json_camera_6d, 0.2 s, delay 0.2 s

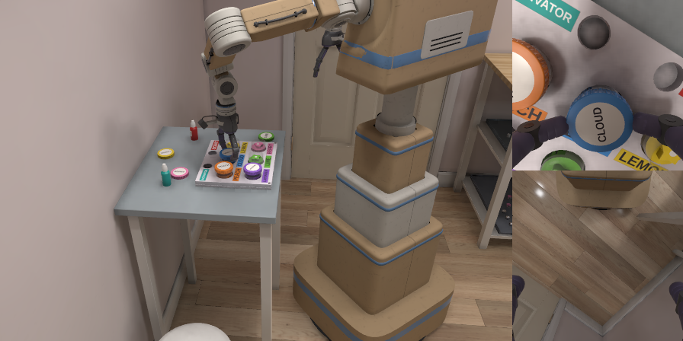R 281 -379 1717, 3 85 53, -84 30 -44, 126, tips 0 -74 146, 0 74 147. L -86 -50 1435, 2 84 55, -43 -49 76, 50, tips 0 35 135, 0 -31 134. Base. Camera 1559, -2 -84 -54
{"right": {"position": [0.281, -0.379, 1.717], "rotation": [0.536, 0.434, -0.725, -0.844, 0.304, -0.442], "gripper": 0.126, "thumb": [0.000, -0.074, 0.146], "index": [0.000, 0.074, 0.147]}, "left": {"position": [-0.086, -0.050, 1.435], "rotation": [-0.903, 0.249, -0.350, -0.429, -0.487, 0.761], "gripper": 0.050, "thumb": [0.000, 0.035, 0.135], "index": [0.000, -0.031, 0.134]}, "base": [0.000, 0.000, 0.000]}

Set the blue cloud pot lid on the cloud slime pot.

{"right": {"position": [0.281, -0.379, 1.716], "rotation": [0.536, 0.434, -0.725, -0.844, 0.304, -0.442], "gripper": 0.126, "thumb": [0.000, -0.074, 0.146], "index": [0.000, 0.074, 0.147]}, "left": {"position": [-0.086, -0.053, 1.434], "rotation": [-0.903, 0.249, -0.350, -0.429, -0.487, 0.761], "gripper": 0.060, "thumb": [0.000, 0.041, 0.143], "index": [0.000, -0.035, 0.142]}, "base": [0.000, 0.000, 0.000]}
